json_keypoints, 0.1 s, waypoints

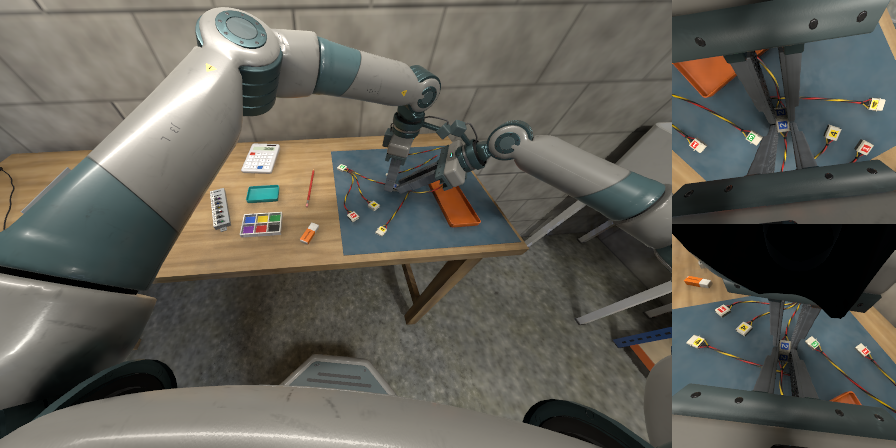R 638 -150 868, 22 65 -73, 95 -32 1, 20. L 649 -115 863, 1 3 -100, -95 31 0, 24. Base. Camera 131 4 1313, 62 5 -79, 8 -100 0
{"right": {"points": [611.3, -228.0, 955.4, 619.1, -143.6, 868.2, 656.7, -156.1, 868.4]}, "left": {"points": [648.1, -118.1, 982.5, 628.7, -108.2, 862.5, 670.3, -121.7, 862.6]}, "base": [0.0, 0.0, 0.000]}

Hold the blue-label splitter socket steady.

{"right": {"points": [614.4, -216.9, 953.2, 631.1, -132.9, 868.6, 650.2, -139.1, 868.6]}, "left": {"points": [644.8, -126.4, 982.2, 634.9, -122.5, 862.3, 654.1, -128.8, 862.2]}, "base": [-0.8, 0.6, 0.000]}
